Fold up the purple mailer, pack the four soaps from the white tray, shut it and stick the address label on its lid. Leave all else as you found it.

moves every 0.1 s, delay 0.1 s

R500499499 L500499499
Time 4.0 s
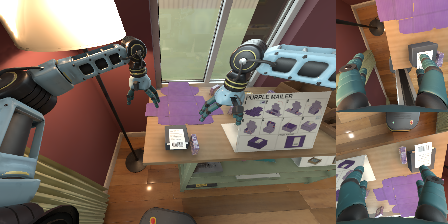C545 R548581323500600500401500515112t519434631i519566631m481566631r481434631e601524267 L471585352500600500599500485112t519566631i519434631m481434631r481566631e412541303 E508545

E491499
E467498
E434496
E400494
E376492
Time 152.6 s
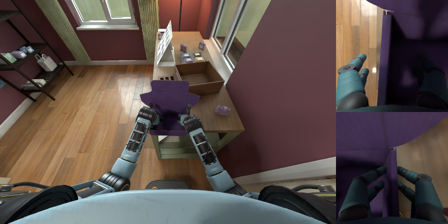C555 R528657348503576565600501495013t519484629i519513629m481513629r481477630e554621241 L477661344502593537600497503107t519562631i519438631m481438631r481563631e451618252 E500554

Rt499521490i500474485m500472484
Ri500474484m500472483 Lr500485504
hold
Rr500520489
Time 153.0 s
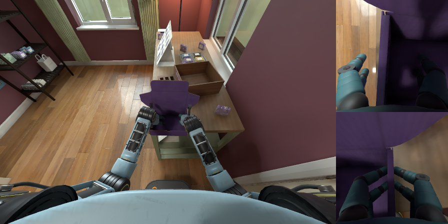C555 R529657348504576565600500494003t519489627i519508627m481509627r481489627e553621241 L476661344502593537600497503107t519562631i519438631m481438631r481562631e451618252 E500554

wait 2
Rt500514494i500481489m500478487r500517491
Rt500509497i500487494m500485492r500511495
Rt500506499i500492497m500489495r500506498
Rt500504499i500495498m500493496r500503498 Lr500487503
R500507499t500503500i500497499m500495498r500501499
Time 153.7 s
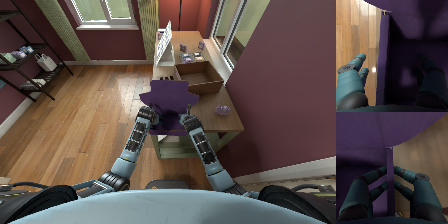C555 R529657348504576565600500494005t519488628i519509627m481509628r481488627e553621241 L476661344502593537600497503107t519562631i519438631m481438631r481562631e451618252 E500554

R500510499t500502500i500499500m500497499r500499500
R500513499t499501500i500501500m500498499r500499500
R501515500m500499500r500498501
R501517500t500504499i500497499m500496499r500500501
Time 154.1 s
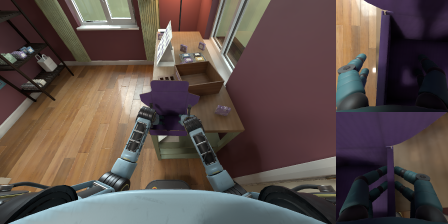C555 R529658348504576564600500494007t519487629i519510628m481510628r481487627e553621242 L476661344502593537600497503107t519562631i519438631m481438631r481562631e451618252 E500554

R501519500t500505499i500496499m500495499
R502521501
R502523501 Lr500487504
Rt500503499r500499500
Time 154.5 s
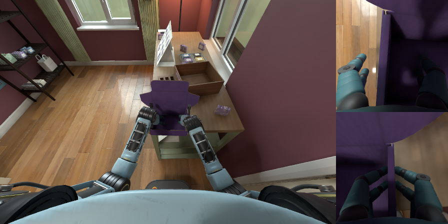C555 R529659348503579562600500495006t519489629i519510628m481511629r481487628e553620244 L476661345502593538600497503107t519562631i519438631m481438631r481562631e451618253 E500554

Ri500496499
R501502503500500500500 L501502503499500500500
hold
Ri500496499
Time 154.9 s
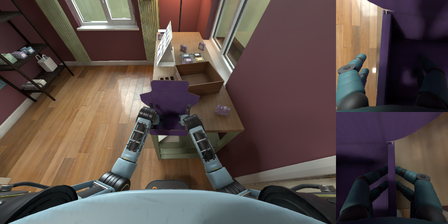C555 R529659348503580559600500495006t519489629i519511628m481511629r481486628e553620245 L476661345502593538600497504107t519562631i519438631m481438631r481562631e451618253 E500554

R500501503 Lr500489502
Lr500490502
R500500500499500500500 Lr500491502
L498502500501500502500r500492501
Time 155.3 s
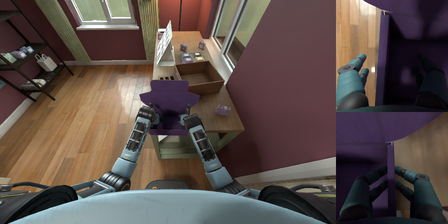C555 R528659347503581559600500495006t519488629i519510629m481511629r481486628e552620244 L477660344503593537600495504107t519562631i519438631m481438631r481559632e451618252 E500554

Rt500505499i500496499r500501500 Lr500493501
Lr500494501
R500500499500500500500 L499502500
R500500499 Lr500495502
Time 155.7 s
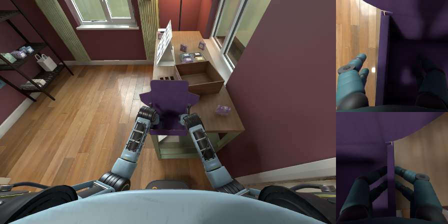C555 R528659347503582557600500495006t519488630i519510629m481510629r481486628e552620244 L476661344503593537600496504107t519562631i519438631m481438631r481559632e451618251 E500554

hold
Lr500495501
Rt500504499i500497499m500496499 Lt500495500i500505500m500504500r500494500
Rt500501500i500499500m500499500 L498501500503501502500r500497499
R500498499501500500500t500499500i500501500m500501500r500499500 L497499501506502503500t500495500m500504500r500496500
R500490496504500500500t500497500i500503500m500503500r500497500 L495496503510503503500t500495500i500504500m500499500r500495500
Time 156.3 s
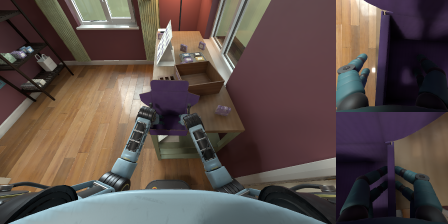C555 R528659347503582557600500495006t519488630i519510629m481511629r481487628e552620244 L476661344503593538600496503100t519558631i519442631m481441631r481559631e451618251 E500554

R500478493505500501500t500495500i500505500m500505500r500494501 L494494504512504504500t500495500i500504500r500494501
R500461487t500484500i500515501m500515501r500486502 L493493504513504504500t500495500i500504500r500494501
R501449483502500500500t500486500i500515501m500514501r500488502 L493493503513504503500t500495500i500504500r500494500
R508450482499496498500t500490500i500512501m500512501e505501497 L494494502512503502500t500495500i500504500
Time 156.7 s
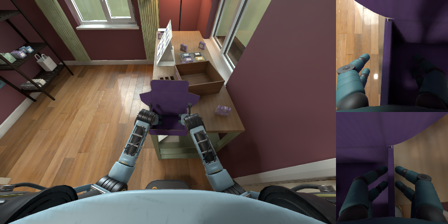C555 R528653345503580560600500495019t519481631i519516630m481516630r481481629e552620240 L475659345501588548600499499090t519553631i519446631m481440631r481555631e448619247 E500554

R517458484497492496500r500496501e514501502 L496495502509503502500t500495500i500504500r500496500
R528471487495487494500i500503501r500498501 Lt500495500i500504500r500495500
R537482490493482492500 L500498501503501501500t500495500i500504500r500495500
R543489491492480491500 Lt500495500i500504500r500495500
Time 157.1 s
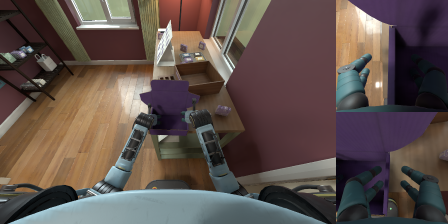C555 R533639340501581559600497502040t519471631i519527631m481528631r481472631e556621240 L473657347501582557600502496080t519546631i519450631m481440631r481550631e446620244 E500554

R545492492491478490500 Lt500495500i500504500r500495500
R545492493492478490500 L499500499t500495500i500504500r500495500
R545493495492478490500 Lt500495500i500505500r500495500
R544493500492478490500 Lt500495500i500505500r500495500
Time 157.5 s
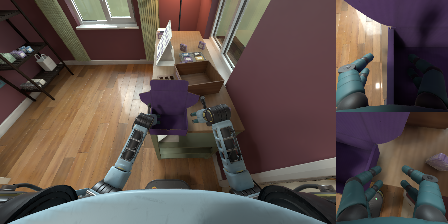C555 R544636337497586552597489523041t519471631i519528631m481528631r481472631e567620242 L473657347501581558600502496071t519541631i519454631m481440631r481545631e445620244 E500554

R543495504491478490500 Lt500495500i500505500r500495500
R541495510491478490500 Lt500495500i500505500r500495500
R540497515491478490500 Lt500495500i500505500r500495500
R538497520492479490500 Lt500495500i500505500r500495500
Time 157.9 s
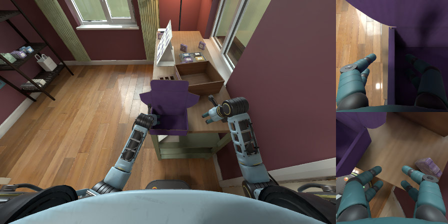C555 R559634337495590543586482547041t519471631i519528631m481528631r481472631e578617247 L473657347501581558600502496060t519535631i519459631m481440631r481539631e445620244 E500554

R537498524492479490500 Lt500495500i500505500r500495500
R536499528492479490500 Lt500495500i500505500r500495500
R535499530492478490500 Lt500495500i500505500r500495500
R535499531492478490500 Lt500495500i500505500r500495500
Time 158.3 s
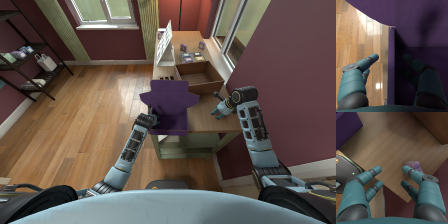C555 R571634344496595532570479568041t519471631i519528631m481528631r481472631e586610258 L473657347501581558600502496048t519529631i519465631m481440631r481534631e445620244 E500554

R535499530493478490500 Lt500495500i500505500r500495500
R534499529493479491500 Lt500495500i500505500r500495500
R531499527494481491500 Lt500495500i500505500r500495500
R525499522495484493500 Lt500495500i500506500r500495500
